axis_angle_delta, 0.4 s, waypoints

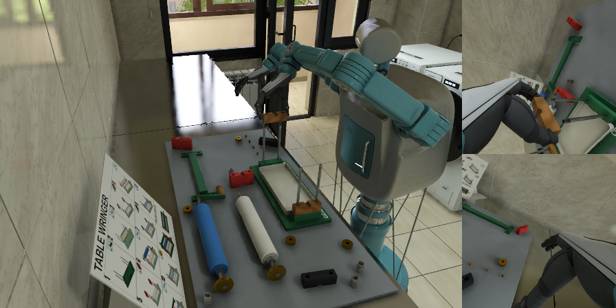R 446 -372 181, 17 22 -96, 97 -20 12, 96, tips 15 -21 118, 21 115 119, 5 115 120. L 478 -20 244, 0 50 -87, -100 0 0, 78, tips 15 -3 125, 21 -95 125, 4 -96 126. Base. Camera 883 991 713, -21 -84 -50, -97 25 -2

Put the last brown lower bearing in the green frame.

right position: 0.0 0.0 0.0; thumb: 0.0 0.0 0.0; index: 0.0 0.0 0.0; middle: 0.0 0.0 0.0
left position: 0.0 -1.0 -0.3; rotation: 0.85 -0.21 0.48 0.9; gripper: 6.3; thumb: 0.2 -3.6 -0.4; index: -0.1 2.6 0.0; middle: 0.0 1.3 0.0
